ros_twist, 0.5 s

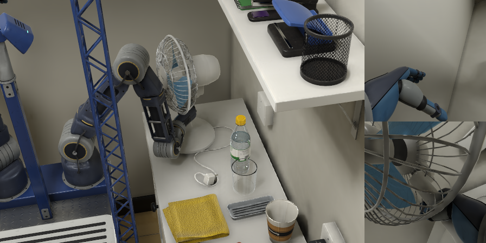R 307 -509 133, 99 10 12, 9 -99 10, 0, tips 14 47 100, 17 51 104, 4 37 102, -10 41 101. L 543 65 451, -19 -97 -15, -89 24 -40, 81, tips 13 10 103, 18 -89 104, 3 -89 105, -11 -90 102. Camera -1268 -313 1255, 79 -10 -61, -16 -98 -6

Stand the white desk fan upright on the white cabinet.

right_twist: {linear: {x: -0.024, y: -0.001, z: -0.024}, angular: {x: -0.02, y: 0.12, z: -0.02}}
right_gripper: {position: 0.000}
right_thumb: {thumb_x: 0.000, thumb_y: 0.000, thumb_z: 0.000}
right_index: {index_x: 0.000, index_y: 0.000, index_z: 0.000}
right_middle: {middle_x: 0.000, middle_y: 0.000, middle_z: 0.000}
right_ring: {ring_x: 0.000, ring_y: 0.000, ring_z: 0.000}
left_twist: {linear: {x: 0.002, y: 0.001, z: -0.001}, angular: {x: 0.00, y: 0.00, z: 0.00}}
left_gripper: {position: 0.081}
left_thumb: {thumb_x: 0.000, thumb_y: 0.000, thumb_z: 0.000}
left_index: {index_x: 0.000, index_y: 0.000, index_z: 0.000}
left_middle: {middle_x: 0.000, middle_y: 0.000, middle_z: 0.000}
left_ring: {ring_x: 0.000, ring_y: 0.000, ring_z: 0.000}
